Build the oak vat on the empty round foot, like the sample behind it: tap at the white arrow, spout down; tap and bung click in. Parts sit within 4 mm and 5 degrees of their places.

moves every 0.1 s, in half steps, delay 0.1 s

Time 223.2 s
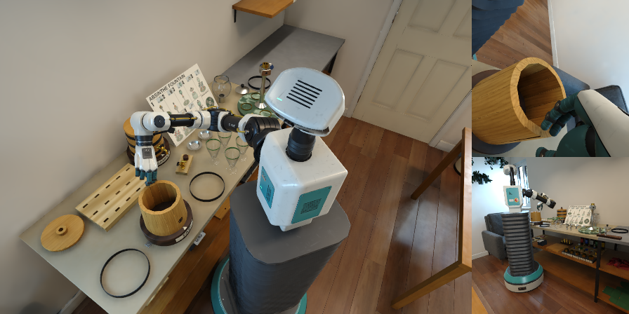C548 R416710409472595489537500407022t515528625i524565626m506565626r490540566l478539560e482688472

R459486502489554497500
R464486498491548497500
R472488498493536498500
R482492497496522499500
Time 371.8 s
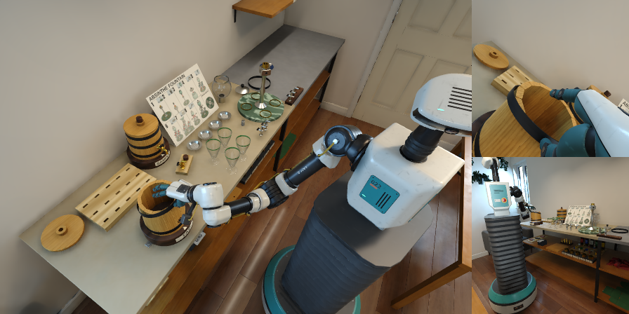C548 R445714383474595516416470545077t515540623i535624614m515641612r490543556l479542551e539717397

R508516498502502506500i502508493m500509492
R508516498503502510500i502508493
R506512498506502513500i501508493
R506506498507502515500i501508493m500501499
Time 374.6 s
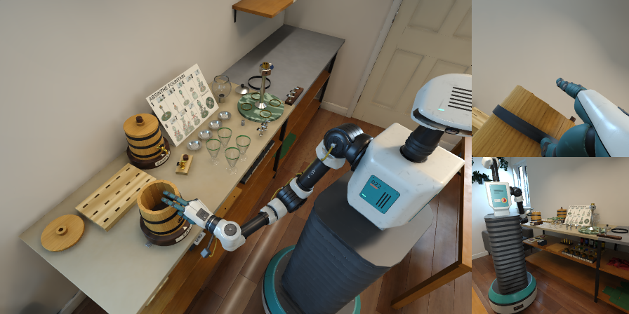C548 R448728381429556543453417529089t515541622i538640600m515651604r490543556l479542551e559728400

R502510499508500512500
R504518499505500509500
R504522499
R502516499
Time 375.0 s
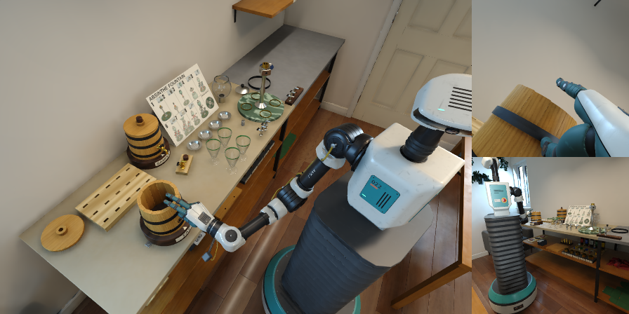C548 R448731381426550545458413526088t515542622i538640600m515651604r490543556l479542551e560728400

R502504499
hold
hold
hold
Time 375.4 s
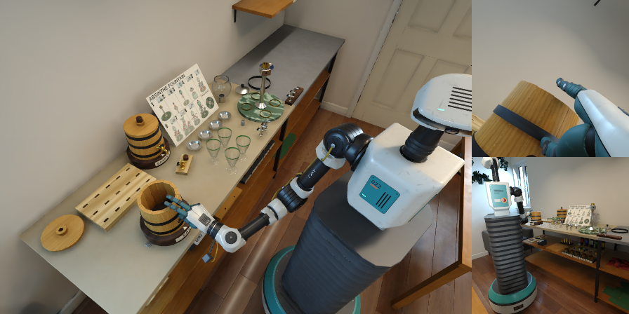C548 R449732381426550545458413526088t515542622i538640600m515651604r490543556l479542551e560728400

hold
R502496501
hold
hold
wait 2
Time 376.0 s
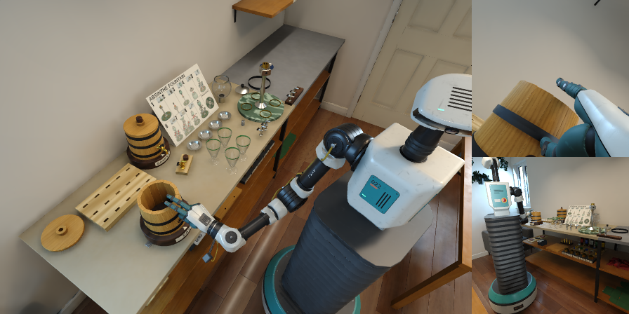C548 R449732381426550545458413526089t515541622i538640600m515651604r490543556l479542551e560728400

R502500501
R502502501
R502504499
R500504500
hold
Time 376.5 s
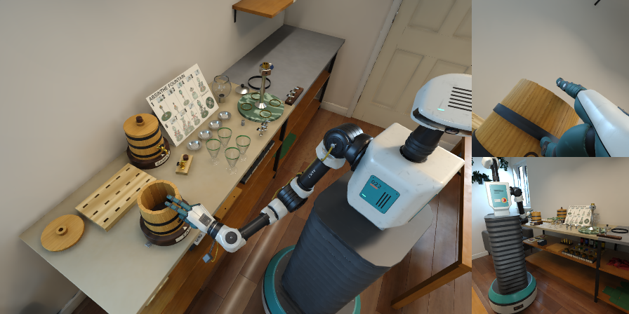C548 R449733381426550545458413526088t515542622i538640600m515651604r490543556l479542551e560728400

hold
hold
hold
R500494500
R500492500
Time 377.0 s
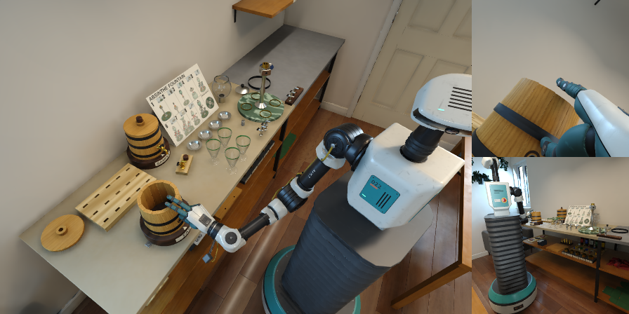C548 R449734381426550545458413526089t515542622i538640600m515651604r490543556l479542551e560728400

R500490500
R500490500
hold
hold
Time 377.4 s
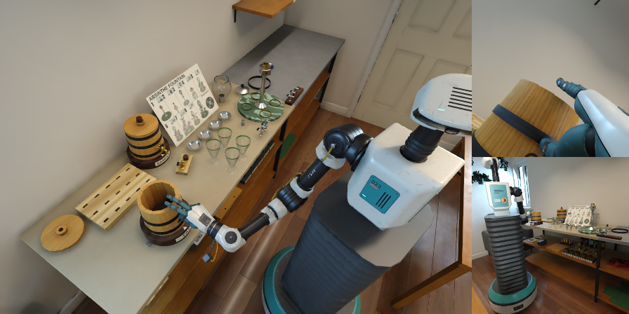C548 R448733382426550545458413526090t515540623i538640600m515651604r490543556l479542551e560728400

hold
R502496499
R504496499
R506496498
R506496498
R507494496
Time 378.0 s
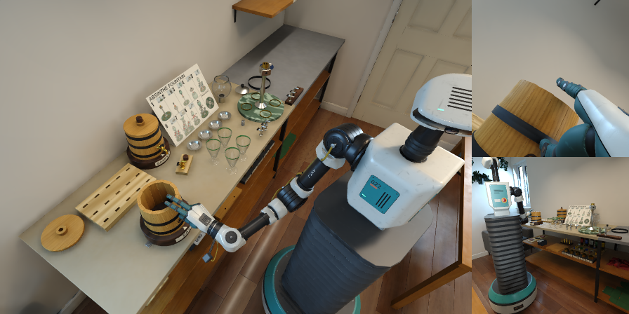C548 R449732381426550545458413526090t515540623i538640600m515651604r490543556l479542551e560728400

R509496495
R509496495i496504496m496501499
R509496495i493504496m493502499
R507496496i492504496m492502498
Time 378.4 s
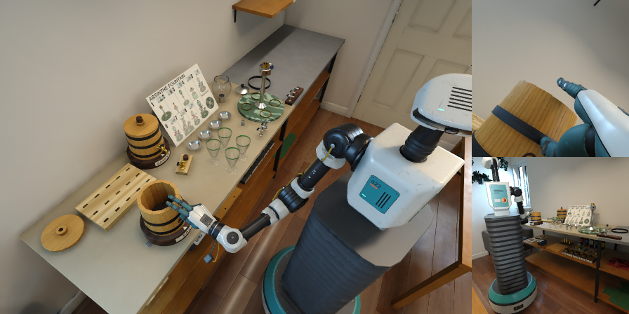C548 R450732381426550545458413526089t515542622i536642599m513651604r490543556l479542551e561729400

Ri494503497m494501499
hold
Ri498502498m498501499
R504494499t500482503i498488513m500479516r500497510l500497509
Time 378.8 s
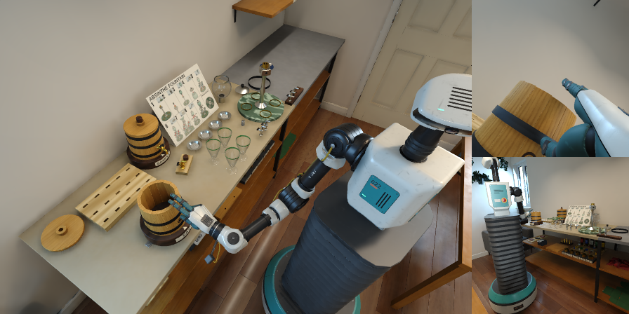C548 R450732380426550545458413526092t515542622i528645596m505653602r490543556l479542551e561729400

R509480495t500472502i496450529m501441523
R516462491i497447526
R518438490499500498500
R515426495497498490500t500507499i499490503m500497501
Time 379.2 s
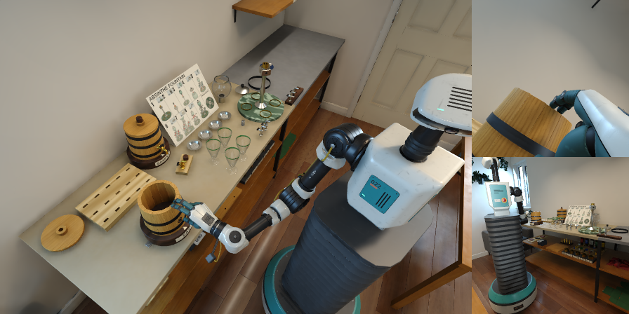C548 R453725379426550545457413526065t515515624i524594625m506597625r490540566l478539560e563729399

R503424510491492476500t500507499i499497501m500502500r500500499l501500499
R492438521484486461500t500507499i499498500m500501500r500500498l501500498
R487454525480482454500t500493501i500496500m500496500r500500501l501500500
R484466524479480450500i500489500m500488500r500500501l500500501
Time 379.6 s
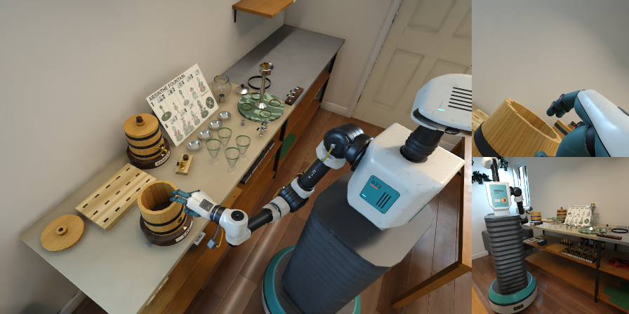C548 R452714382437570533436429530058t515521624i523590625m506598625r490540565l479539558e559728402

R484472522481480449500i500489500m500488500
R485474521481482451500t500497500i500496500m500488500
R487478519482484455500t500502500i500499500m500495500
R490482516486486460500t502526494i499488498m500489498r500500498l500500498
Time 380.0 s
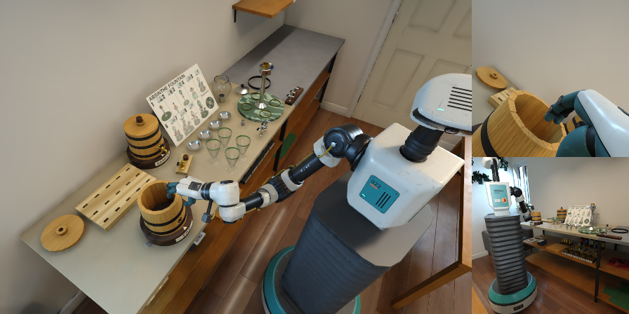C548 R449710386458589517415455528053t515515625i523582626m506585625r490540566l479539559e548723407

R491486513488488468500t500499500i500498500m500495500r499500500l500501500
R495490512490490474500r500500501l500500501
R495496510491492478500r500500501l500500501
R496496507492494481500
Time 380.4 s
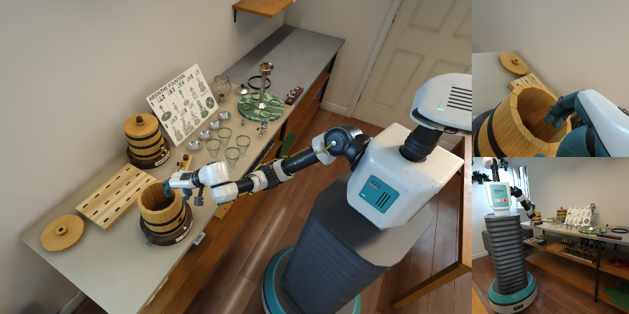C548 R448709388478597507405477523047t515517624i523579626m506579625r490540566l479539560e537715416

R497498505495496489500
hold
hold
hold
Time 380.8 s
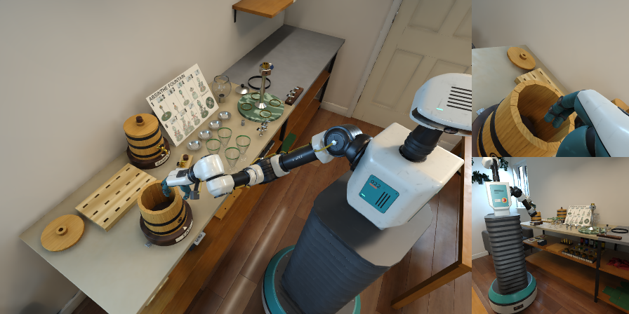C548 R447709389485599503404485521050t515514625i523580626m506579625r490540566l478539560e533711420

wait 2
R504514499
R504532499
R506544498
R506542498
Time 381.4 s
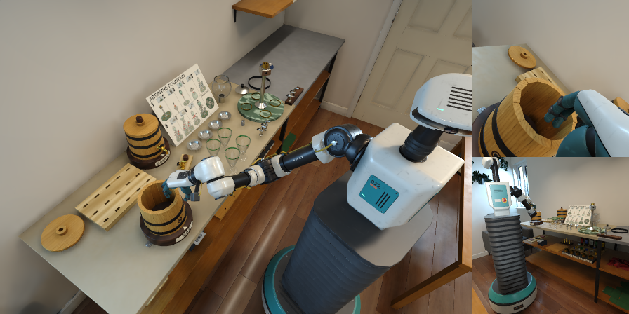C548 R448714389485599503404485521050t515514625i523580626m506579625r490540566l478539560e536713421

R510530497
R514514498
R516502497
R516498497
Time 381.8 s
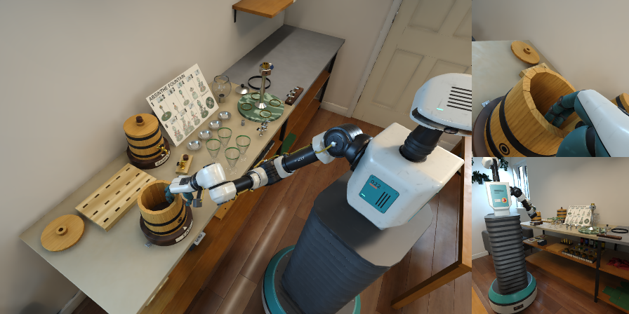C548 R449720389485599503404485521050t515514625i523580626m506579625r490540566l478539560e539715421

R513496496
R513496496
R516496497
R516498497i500499500
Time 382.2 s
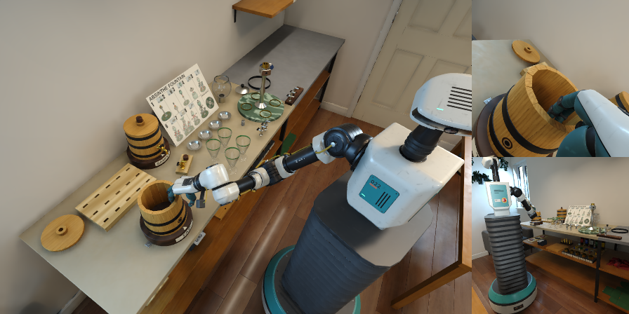C548 R451720388485599503404484521051t515514625i523580626m506581626r490540566l478539560e540716422

R516496497m500496499
R517496495499500498500m500494499
Ri500496500m500493499
Ri500494500m499491499
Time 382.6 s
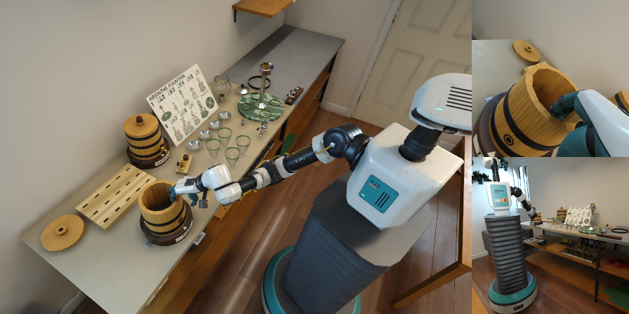C548 R453720388485599503404485521056t515514625i524584626m507586626r490540566l478539560e541716422

Ri500493499m499489498
Ri500492499m499488498
Ri500491499m500487498
Rt500496500i499495500m500490498
R502496499
R494496500
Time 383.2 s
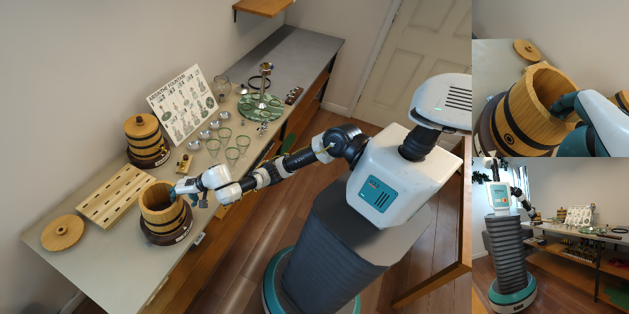C548 R453720388485599503403485521057t515511625i524583625m507584626r490540566l478539560e541716422

R488496502m499490498
R484492503
R480480504i500501500
R480468504i500504500m500498499
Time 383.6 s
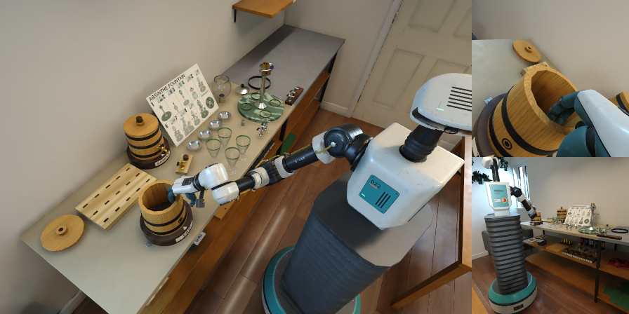C548 R450719389486599503403485521052t515510625i523579625m506575624r490540566l478539560e538714421

R488456502m500505501
R496454501m501508502
R502466499i500501500
R504484499
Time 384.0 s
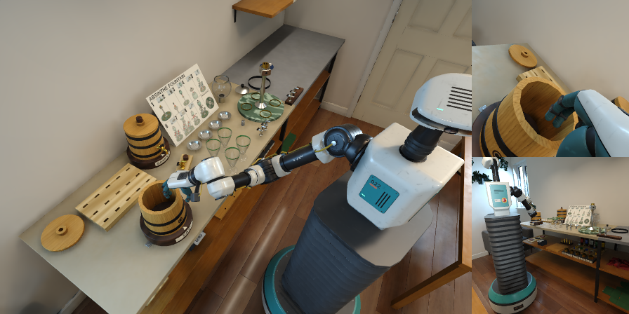C548 R448711389486599503403485521057t515510625i523583625m506582625r490540566l478539560e534711420

hold
hold
R511486495500494500500t500506500i500494500m500494500
R524476491502486499500t500512500i500488500m500488500
R541478483502476499500t500512500i500488500m500488500
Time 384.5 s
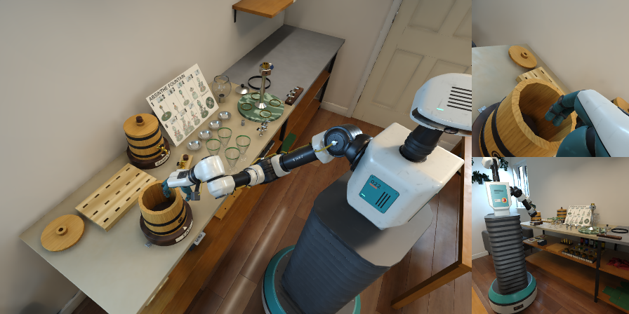C548 R449710388486599503403485519051t515513625i523579625m507579626r490540566l478539560e534711422

R554488479502466499500t500510500i500495500m500494500
R567498473501458498500t500503500i500496500m500496500
R577502471503454497500i500499500m500499500
R576504469503454497500t501512497i500492499m499492498r500500499l500500499
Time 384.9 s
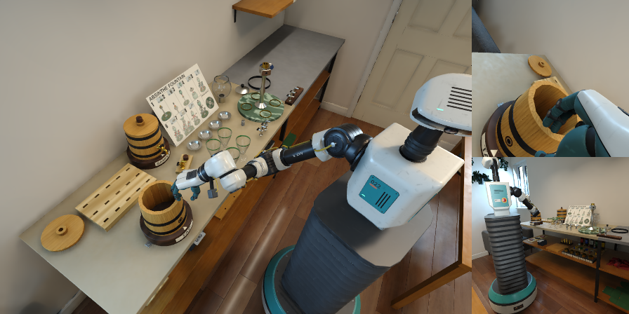C548 R458708385486599501401486498031t515524625i523571626m507570626r490540566l478539560e537709432

R572502470503456497500t500502500i500499500m500498500r499500500l501500500
R557502474501464496500t501513497i500493499m500493498r500500499l501500499
R540502480501474496500t500496501i500502501m500503501r500500501l500500501
R521500485
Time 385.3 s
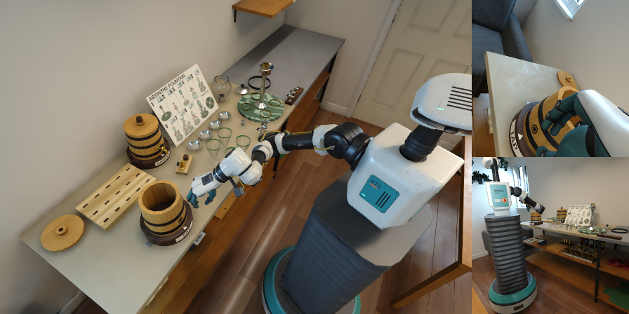C548 R472709380487599500406488469020t515530624i523566625m506565625r490540566l479539559e540698451

R507498489499496498500i500504500m500504501
hold
hold
hold
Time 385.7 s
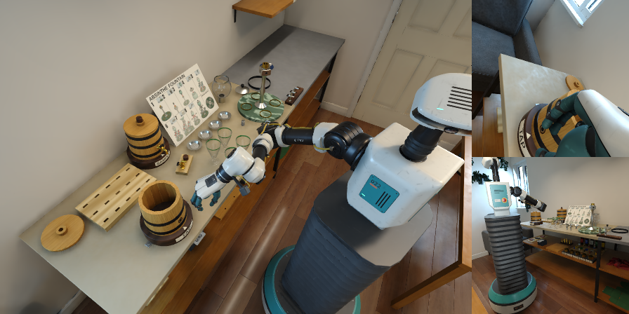C548 R475709379489599499408489463026t515526624i523568625m506568625r490540566l478539560e539694454

hold
R501498496
R500498492
hold
hold
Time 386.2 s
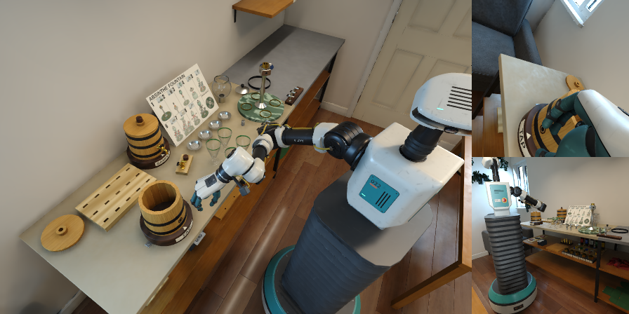C548 R475709378489599499408489463027t515526624i523568625m506568625r490540566l478539560e539696453

hold
B501499499
B504492491
B510479476
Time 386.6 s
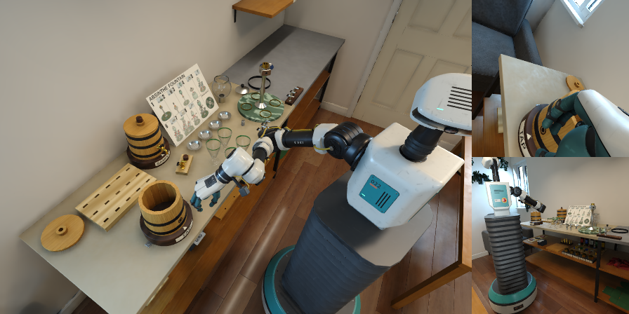C548 R475710378489599499408489463027t515526624i523568625m506568625r490540566l478539560e540697452

B516465460
B520453448
B522448442
B522448442
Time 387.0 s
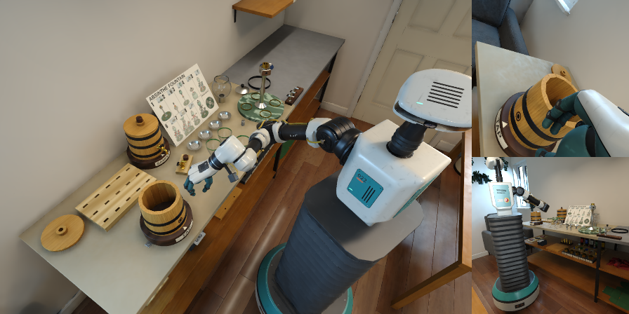C548 R465709398489599501404489473027t515526624i523568625m506568625r490540566l478539560e536697466

B520454448
B515466462
B508481478
hold
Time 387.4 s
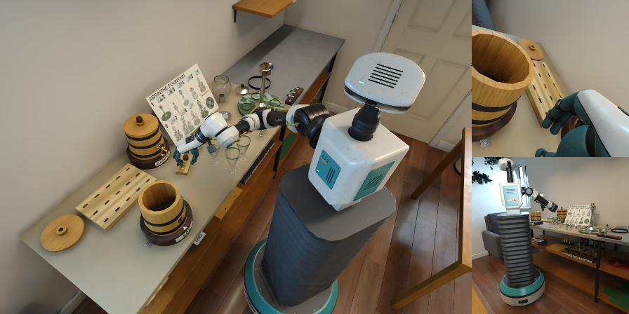C548 R451710435489599502401490488027t515526624i523568625m506568625r490540566l478539560e533698489

hold
hold
hold
hold
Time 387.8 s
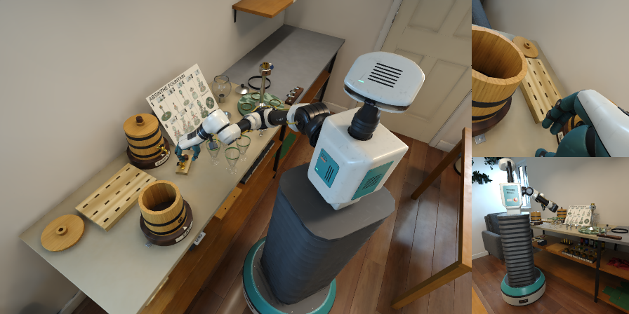C548 R453709434489599502401489488027t515526624i523568625m506568625r490540566l478539560e533697489

R495502504500500500500
hold
hold
hold
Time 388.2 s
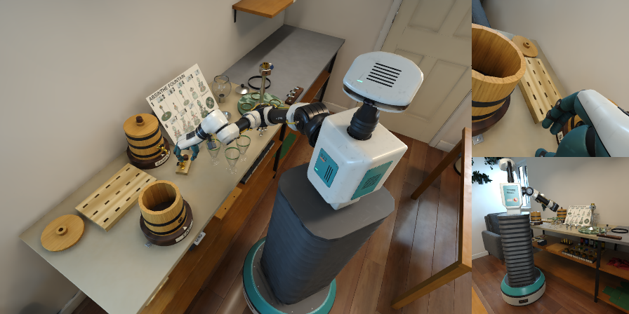C548 R451710435489599502401489488027t515526624i523568625m506568625r490540566l478539560e533696490

hold
R483508499502488499500
R464520505501474498500
R445532512503458495500
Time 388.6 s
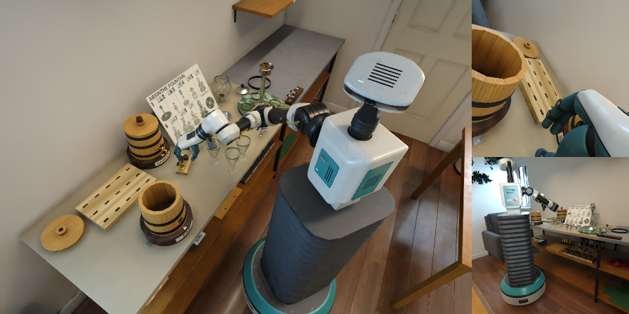C548 R450711435489599502402490483027t515526624i523568625m506568625r490540566l478539560e533693492

R436536517501448496500
R435540522501442498500
R443540526501442498500
R455542530501442498500
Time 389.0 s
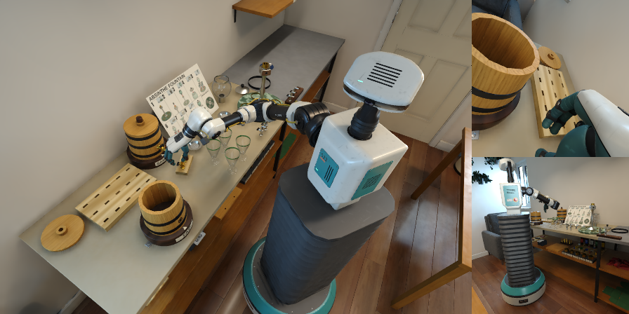C548 R439718439492600500412493454027t515526624i523568625m506568625r490540566l478539560e530691492

R465540538503442497500
R478542546503440497500
R492540548503440497500
R505542557503440497500
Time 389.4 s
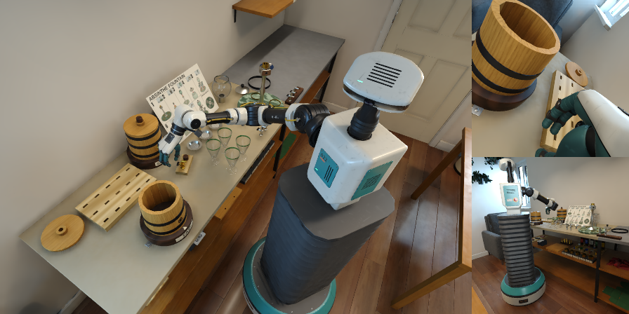C548 R431728448496600499442497419027t515526624i523568625m506568625r490540566l478539560e522693485

R514542561503440497500
R522542560503444497500
R525540555503450497500
R522538539501464498500
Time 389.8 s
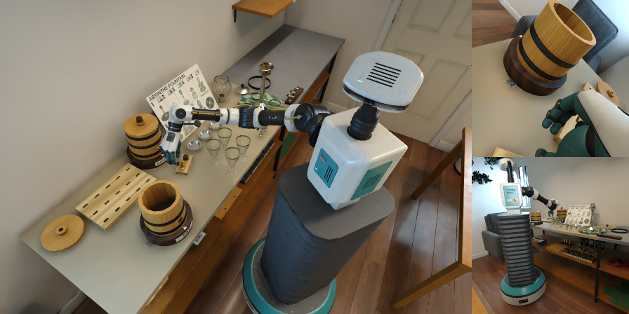C548 R434738461499600500478499402027t515526624i523568625m506568625r490540566l478539560e515692479

R515534523501478498500
R509520510
hold
hold
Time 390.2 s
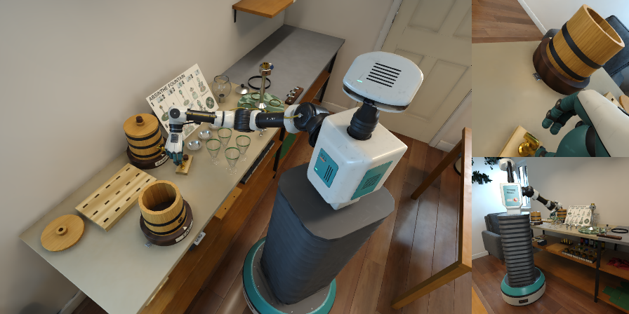C548 R436744465500600500492500400027t515526624i523568625m506568625r490540566l478539560e513693476

hold
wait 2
R504496501
hold
R504494501
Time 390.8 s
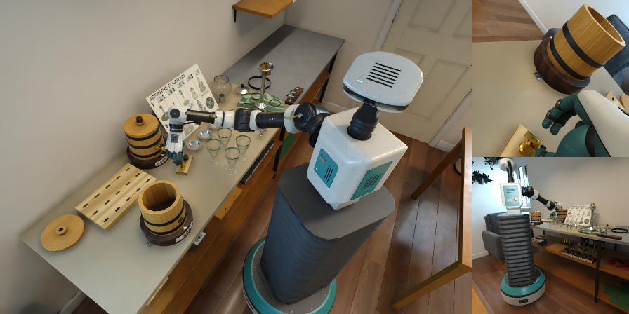C548 R436744465500600500492500400027t515526624i523568625m506568625r490540566l478539560e513693476

hold
hold
R506516498500498500500
R506536500
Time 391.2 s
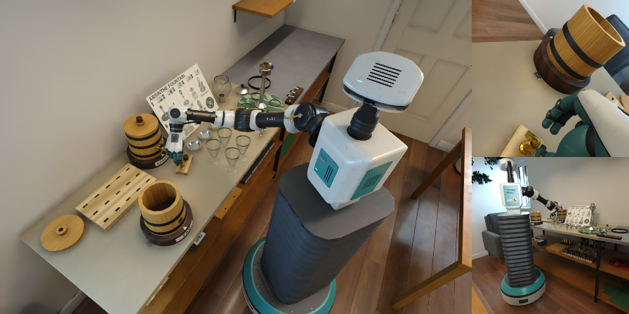C548 R436745466500600500492500400027t515526624i523568625m506568625r490540566l478539560e513693476

R506548500
R506546498501498502500
R506540498
R504532499
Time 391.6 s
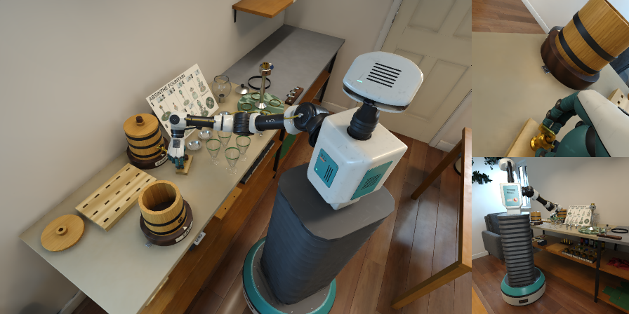C548 R437755466500600500494500400027t515526624i523568625m506568625r490540566l478539560e512695472

R502514499
R503502497
hold
hold
hold
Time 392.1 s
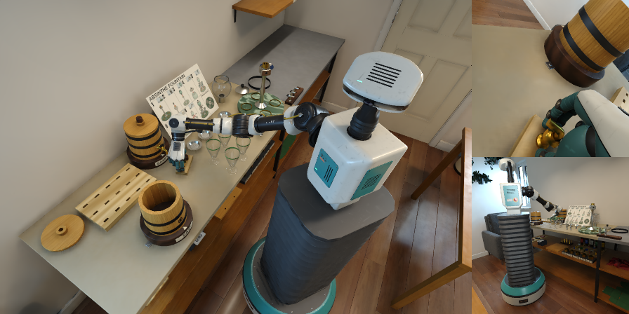C548 R437758466500600500494500400027t515526624i523568625m506568625r490540566l478539560e511696470

R504496499
Rt500505500i500496500m500495500
hold
Rt500505500i500496500m500495500
Rt500504500i500496500m500495500
Rt499504500i500496500m500495500
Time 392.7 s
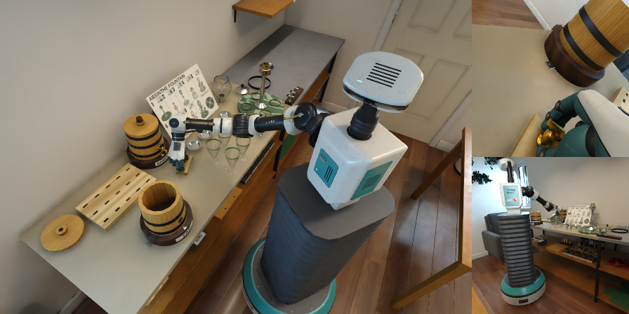C548 R437758466500600500494500400017t516531624i523564625m506562625r490540566l478539560e511696470

Rt499504500i500496500m500494500
Rt499500500i500496500m500499500
Ri500496500
Ri500495500
